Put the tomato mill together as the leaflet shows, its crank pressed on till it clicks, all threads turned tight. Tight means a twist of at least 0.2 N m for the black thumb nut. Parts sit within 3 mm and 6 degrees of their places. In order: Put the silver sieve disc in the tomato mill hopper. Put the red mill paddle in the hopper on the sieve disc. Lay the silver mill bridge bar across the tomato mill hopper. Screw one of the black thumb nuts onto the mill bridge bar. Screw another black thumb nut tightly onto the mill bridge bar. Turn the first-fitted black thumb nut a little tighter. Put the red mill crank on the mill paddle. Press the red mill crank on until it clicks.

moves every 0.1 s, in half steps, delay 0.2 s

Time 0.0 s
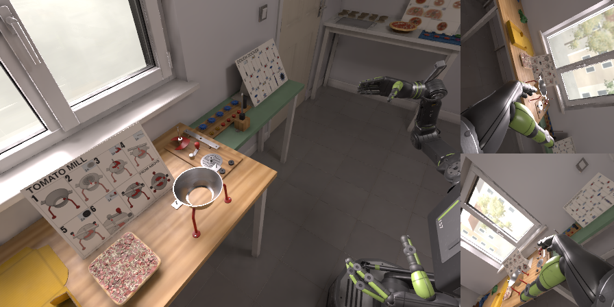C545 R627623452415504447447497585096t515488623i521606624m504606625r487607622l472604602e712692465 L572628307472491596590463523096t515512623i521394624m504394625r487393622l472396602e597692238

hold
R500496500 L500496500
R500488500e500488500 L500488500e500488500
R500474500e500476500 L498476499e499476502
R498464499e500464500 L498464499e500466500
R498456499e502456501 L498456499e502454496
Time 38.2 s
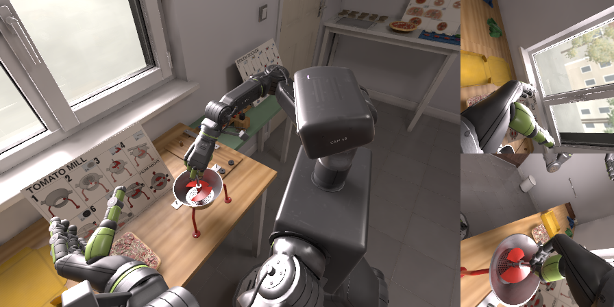C545 R468659388471595509469499405000t514539624i523547624m505557625r490543556l478542551e537614463 L442583306471491595590463523096t515512623i521394624m504394625r487393622l472396602e469647237

R502504501
R503506499
R504506500m500491495
R504506500
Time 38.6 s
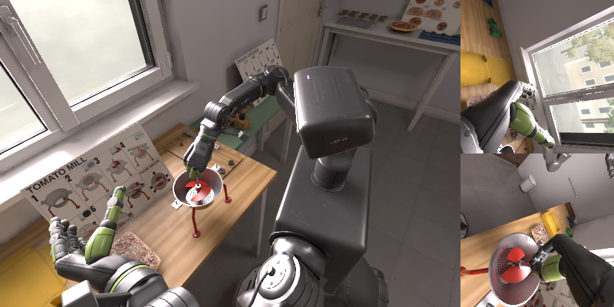C545 R468660388471595509469499405000t514539624i523547624m505557625r490543556l478542551e537615463 L442583306471491595590463523096t515512623i521394624m504394625r487393622l472396602e469647237

R503508499
R504508497
R504508497
R504508497
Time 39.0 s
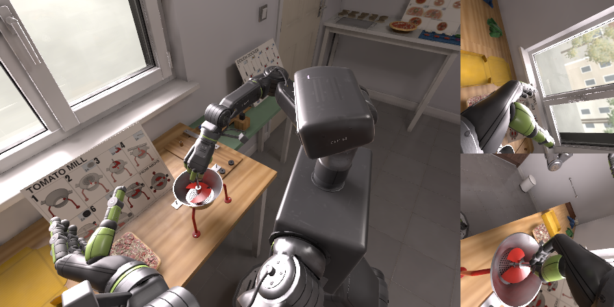C545 R468663388471595509469499405000t514539624i523547624m505556625r490543556l478542551e537616463 L442583306471491595590463523096t515512623i521394624m504394625r487393622l472396602e469647237

R504506497
R503502499
hold
hold
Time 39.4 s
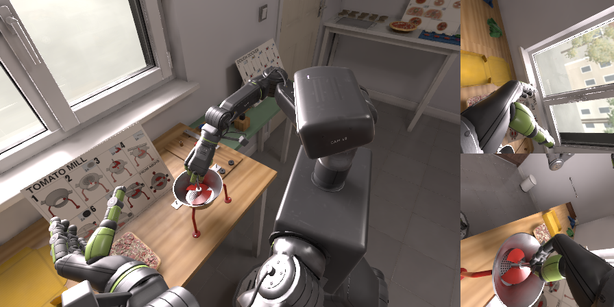C545 R468664387471595509469499405000t514539624i523547624m505556625r490543556l478542551e536616463 L442583306471491595590463523096t515512623i521394624m504394625r487393622l472396602e469647237

Rt499508497i500501500
Rt498496501i502513504m500490491
Rt499475503i501534505m500485475r500499502l500499501
Rt499464501i496545501m500485458r500498506l501498503
Rt502460497i491541495m500496462r500498508l501498504
R504498500t502471496m501502480l501498507
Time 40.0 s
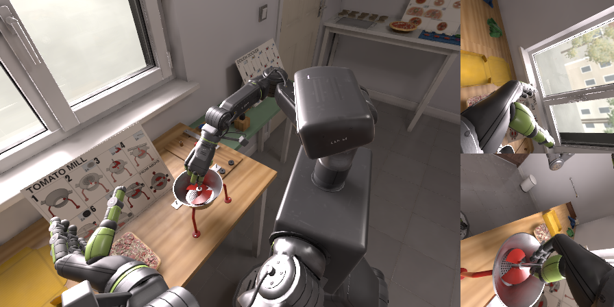C545 R468664387471595509469499405028t513517627i523578630m505541598r490542558l478541552e536617463 L442583306471491595590463523096t515512623i521394624m504394625r487393622l472396602e469647237

Rt501485497i495516495m501501493r500499505
Rm501501496r500500502
Rt500499500i499506498r500500501
Rt500499500l500500501
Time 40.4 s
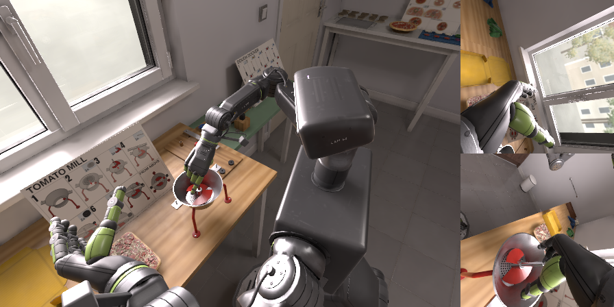C545 R468664387471595509469499405067t515489623i515600625m506542577r490540566l479539558e536617463 L442583306471491595590463523096t515512623i521394624m504394625r487393622l472396602e469647237

hold
hold
R510478498t500511501i500488501
R516456499t500516501
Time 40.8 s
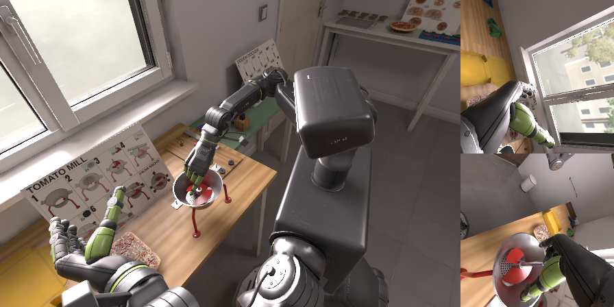C545 R468664387471595509469499405071t515488623i515605624m506544574r490540566l479539559e536617463 L442583306471491595590463523096t515512623i521394624m504394625r487393622l472396602e469647237

R520446510t500514501i500487501
R521450526502502501500t500512500i500488500
R516468557501506503500t500513500i500488500
R511492586503508504500t500513500i500490500
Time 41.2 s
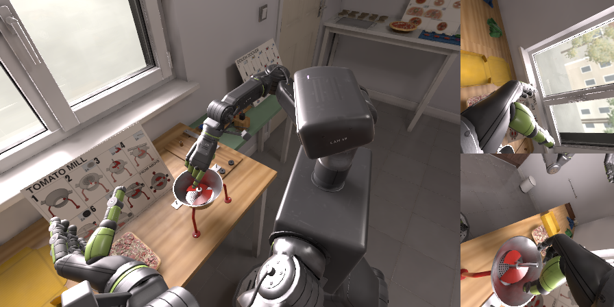C545 R471655388471595509469499405048t515504625i515590626m506544574r490540566l479539559e541613464 L442583306471491595590463523096t515512623i521394624m504394625r487393622l472396602e469647237

R504512598503510504500t500502500i500499500
R502524599502510505500t501505499i501494499m500500499r500500499l500501499
R500530598504510506500t500502500i500495500m499500500r500500501l500501500e560520510
R498534597504510504500t500503500m500500501
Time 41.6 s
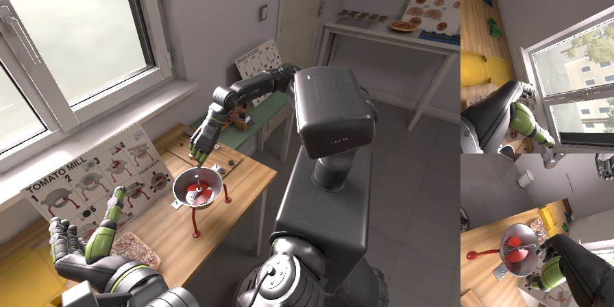C545 R472655407468594512463500407032t515515625i515580626m506544574r490540566l479539559e555618468 L442583306471491595590463523096t515512623i521394624m504394625r487393622l472396602e469647237

R495538594504510504500t500502500i500498500m500500501r500500501
R495542594504510506500t501508499i501492499m500500498r500500498l501500499
R494542593504512506500t500501500i499500500m500500499r500500499l501499500
R494542593504512506500i499502500m500500501
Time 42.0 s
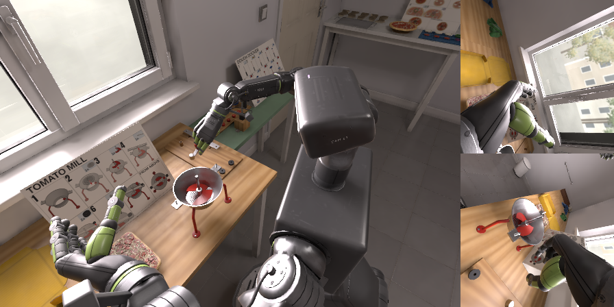C545 R470663428466592517456500410025t515519624i515574625m506543574r490540567l478540559e565622470 L442583306471491595590463523096t515512623i521394624m504394625r487393622l472396602e469647237

R492546592504510506500m500500501r500500501l500500501
R491546589504510506500
R492546588504510504500
R492548588504510504500
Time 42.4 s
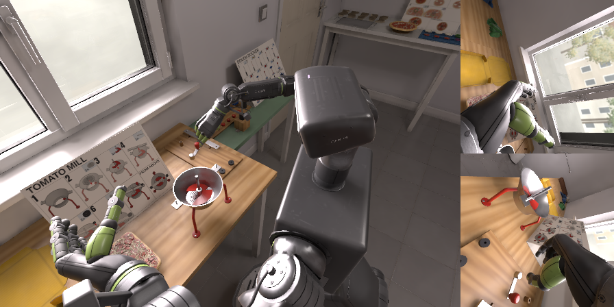C545 R467675452463590523448500415025t515519624i515575625m506543574r490540566l479539560e569626470 L442583306471491595590463523096t515512623i521394624m504394625r487393622l472396602e469647237

R490550587504510506500
R489550584504510506500
R489548575502510505500
R489544566503508504500e476516499
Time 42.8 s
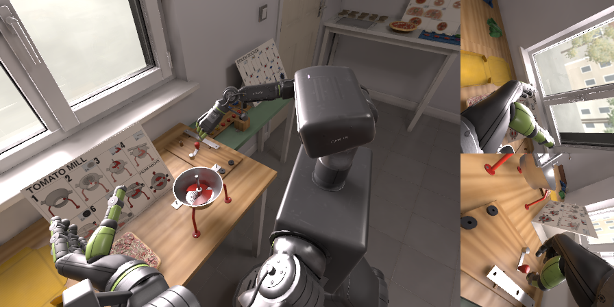C545 R465686471461588528441500419025t515519624i515575625m506543574r490540566l479539560e568630470 L442583306471491595590463524096t515512623i521394624m504394625r487393622l472396602e469647237

R492536547e476510499
R492524530501502503500
R496512513
hold
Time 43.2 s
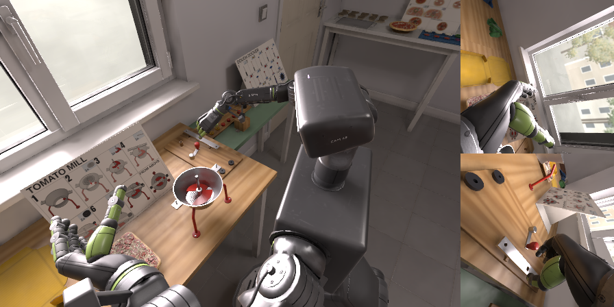C545 R462694482461587530438499421025t515519624i515575625m506543574r490540566l479539560e563633469 L442583306471491595590463524096t515512623i521394624m504394625r487393622l472396602e469647237

hold
hold
hold
hold
hold
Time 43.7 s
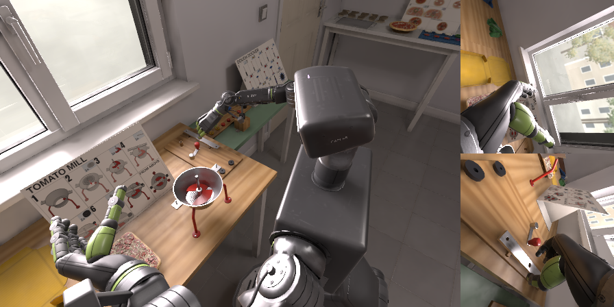C545 R462695483461587530438499422025t515519624i515575625m506543574r490540566l479539560e562634469 L442583306471491595590463523096t515512623i521394624m504394625r487393622l472396602e469647237

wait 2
R496508500
R491522504503500499500
R487528507
R487528507t500506500i500496500
R492520507
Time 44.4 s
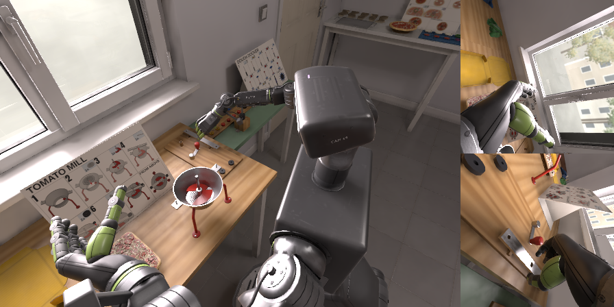C545 R460699484461587531438500421025t515519624i515575625m506543574r490540566l479539560e559636469 L442583306471491595590463524096t515512623i521394624m504394625r487393622l472396602e469647237

R496510504t500505500i500496500
Rt500504500i500496500
R501498498t500504500i500496500
Rt500504500i500496500
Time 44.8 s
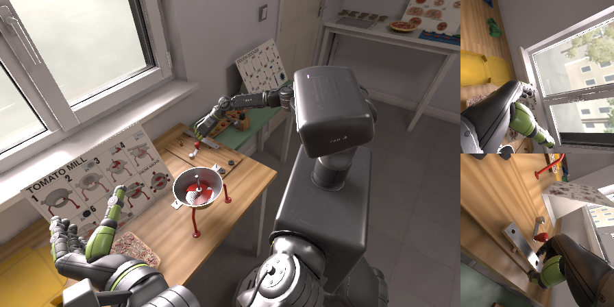C545 R458702485461587531438500421016t515526624i515570625m506543574r490540566l479539560e557638468 L442583306471491595590463523096t515512623i521394624m504394625r487393622l472396602e469647237

Rt500504500i500495500
Rt500504500i500495500
Rt500503499i500497499
Rt501511497i502489497m500500498r500500498l500500498
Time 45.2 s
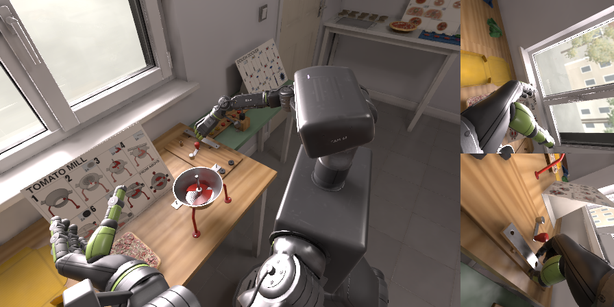C545 R458702485461587531438500421011t515529624i515567625m506543574r490540566l479539560e557638468 L442583306471491595590463523096t515512623i521394624m504394625r487393622l472396602e469647237

Rt502518494i503482494m500500497r500500497
Rt502520493i503480493m500500497r500500497l501500497
Rt502521493i503480493m500500497r500500497
Rm500500497r500500497l501501497
Rm500500497r500500497
R503494499m500500497r500500497l500500498
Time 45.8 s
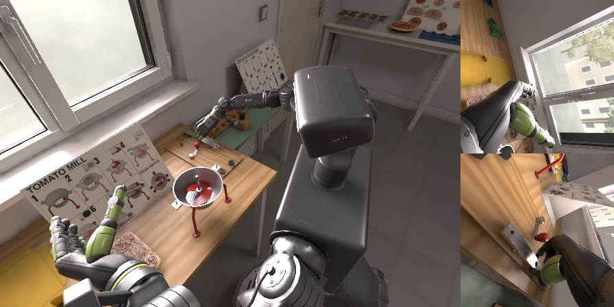C545 R458702485461587531438500422009t516530624i516566625m506543569r490540562l479540556e557638468 L442583306471491595590463523096t515512623i521394624m504394625r487393622l472396602e469647237

R502476496500498500500m500500497r500500497l500500498
R502452492500496500500
R503432477500486500500m500500497r500501498l500501498
R507422459500476500500
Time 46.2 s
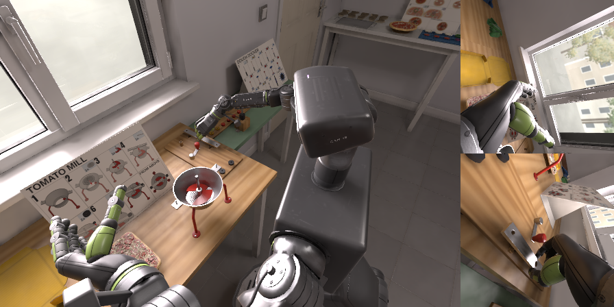C545 R458698485461587530439500421009t516530624i516566625m506543566r490540559l479540553e558636469 L442583306471491595590463523096t515512623i521394624m504394625r487393622l472396602e469647237

R507428445500470500500
R507438441500466500500m500501499r499501499l500501499
R507446437500464500500
R506448434500464500500
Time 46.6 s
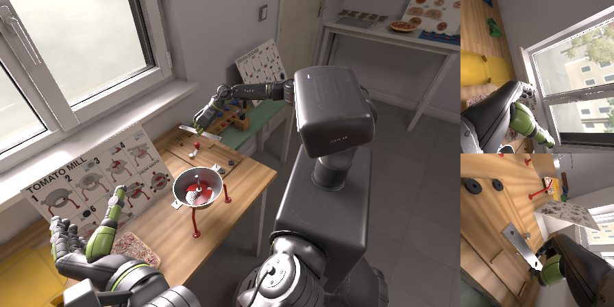C545 R459681472454587520461500408009t516530624i516566625m506544563r490541557l478541551e560631469 L442583306471491595590463523096t515512623i521394624m504394625r487393622l472396602e469647237

R507452432498464499500m500501500r500501499
R508454430498464499500
R508458430500464500500
R506460429500464500500
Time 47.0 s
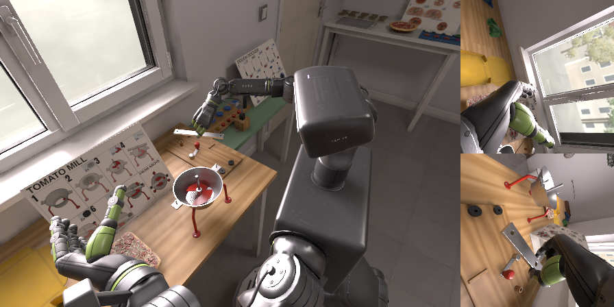C545 R461673458451587508484500401010t516530624i516566625m506545563r490542556l478542551e558629469 L442583306471491595590463523096t515512623i521394624m504394625r487393622l472396602e469647237

R505460427498464499500
R505462427498464499500
R508466426500464500500e468486497
R508466426500466500500e468482493
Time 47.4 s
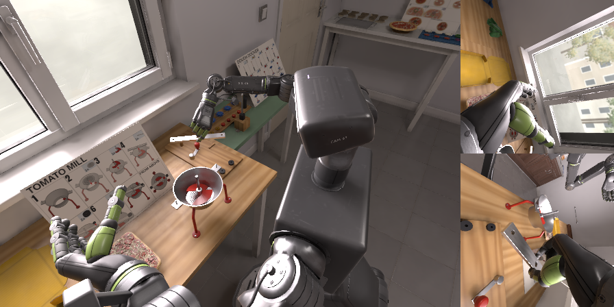C545 R462664440451587492515500401010t516530624i516566625m506545563r490542556l478542551e553627468 L442583306471491595590463523096t515512623i521394624m504394625r487393622l472396602e469647237

R506466425500466500500
R506468425500464500500
R506470425500464500500
R507474423498464499500
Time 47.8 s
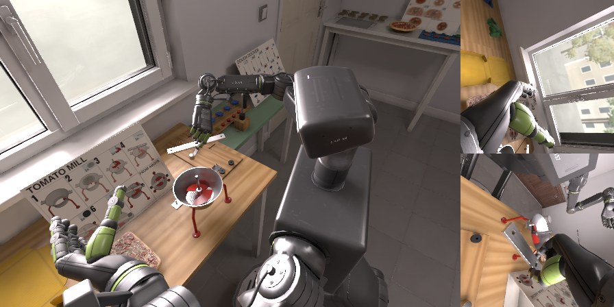C545 R464657423455587480541500409010t516530624i516566625m506545563r490542556l478542551e545624467 L442583306471491595590463523096t515512623i521394624m504394625r487393622l472396602e469647237

R507476423498464499500
R505476422500464500500
R506480420500464500500
R506486420500466500500
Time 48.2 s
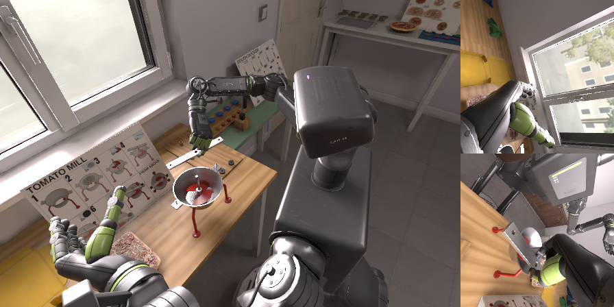C545 R465652405462587468564500423010t516530624i516566625m506545563r490542556l478542551e534622463 L442583306471491595590463523096t515512623i521394624m504394625r487393622l472396602e469647237

R507494423500472500500
R506504429498478499500
R505516453498488499500
R505522480
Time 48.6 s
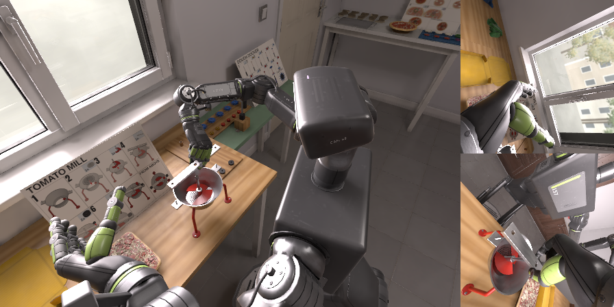C545 R467652389470587461578499438010t516530624i516566625m506545563r490542556l478542551e523621456 L442583306471491595590463523096t515512623i521394624m504394625r487393622l472396602e469647237

R504516496499498502500
hold
hold
Rt503520493r500501500
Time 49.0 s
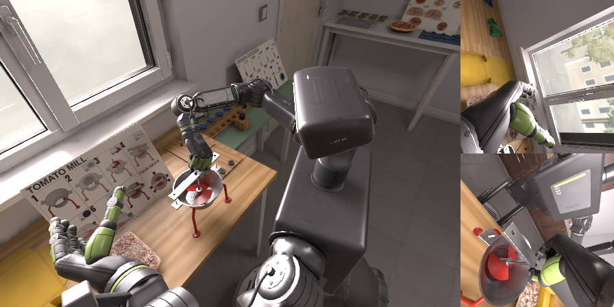C545 R467655388470587461579499439010t516530624i516566625m506545563r490542556l478542551e522623456 L442583306471491595590463523096t515512623i521394624m504394625r487393622l472396602e469647237

hold
hold
R504498502
R505498503
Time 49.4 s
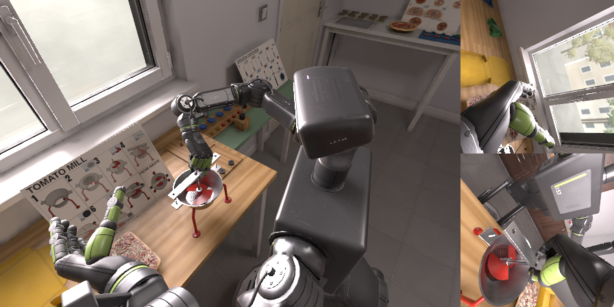C545 R467655387470587461579499439010t517531624i516566625m506545563r490543556l478542551e522623456 L442583306471491595590463523096t515512623i521394624m504394625r487393622l472396602e469647237

hold
hold
hold
R501498503
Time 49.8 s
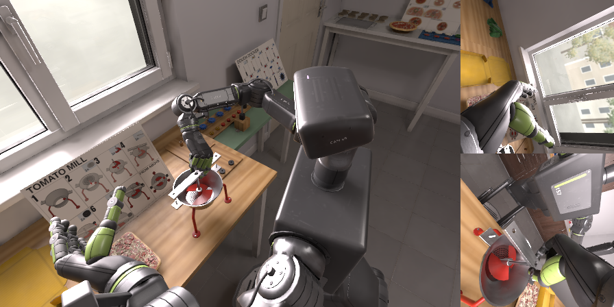C545 R467655388470587461579500439010t517531624i516566625m506545563r490543556l478542551e522623456 L442583306471491595590463523096t515512623i521394624m504394625r487393622l472396602e469647237

R503500504496498503500
R503504504
R504506502
R504508502499500502500
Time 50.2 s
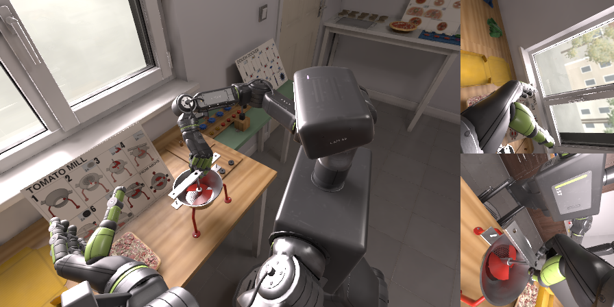C545 R467656388469586459579499439010t517531624i516566625m506545563r490543556l478542551e523624456 L442583306471491595590463523096t515512623i521394624m504394625r487393622l472396602e469647237

R504508502
R502508501
R502506501
R502506501
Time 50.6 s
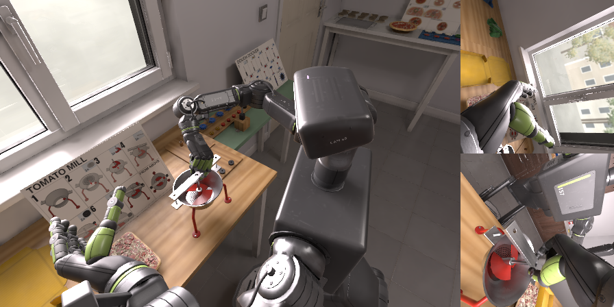C545 R467659388469586459580500439010t517531624i516566625m506545563r490543556l478542551e523625456 L442583306471491595590463523096t515512623i521394624m504394625r487393622l472396602e469647237

R502508501
R504508502
R504506502
R502506501
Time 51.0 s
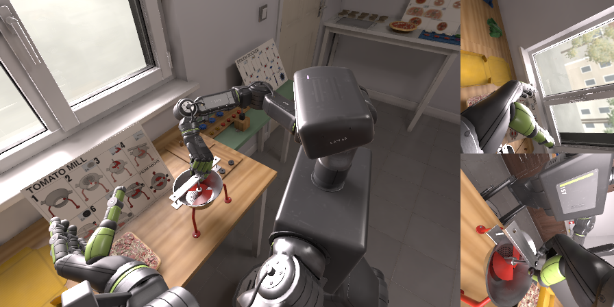C545 R467661388469585459579500439010t517531624i516566625m506545563r490543556l478542551e523626456 L442583306471491595590463523096t515512623i521394624m504394625r487393622l472396602e469647237

R502508501
R502506501
hold
hold
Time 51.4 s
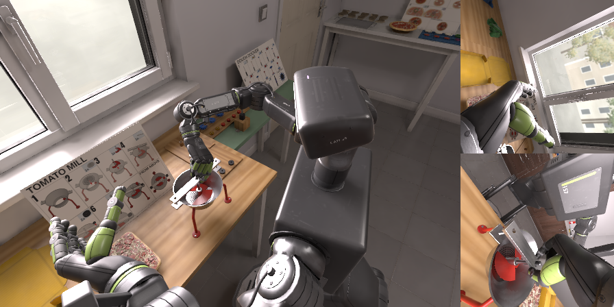C545 R467662388469586459579500439010t517531624i516566625m506545563r490543556l478542551e523627456 L442583306471491595590463523096t515512623i521394624m504394625r487393622l472396602e469647237

hold
R504498502
R504500502497498501500
R504502502496498503500
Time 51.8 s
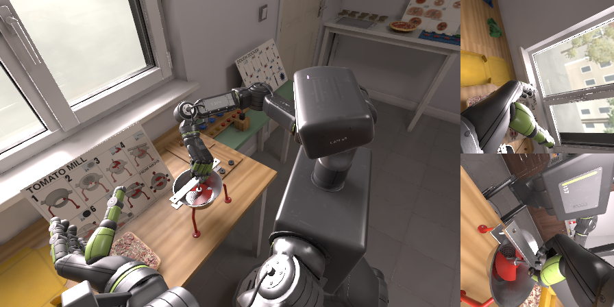C545 R467662388469586459579500439010t517531624i516566625m506545563r490543556l478542551e523627456 L442583306471491595590463523096t515512623i521394624m504394625r487393622l472396602e469647237

R503504504
R504506502t500520493
R502508501
R502508501
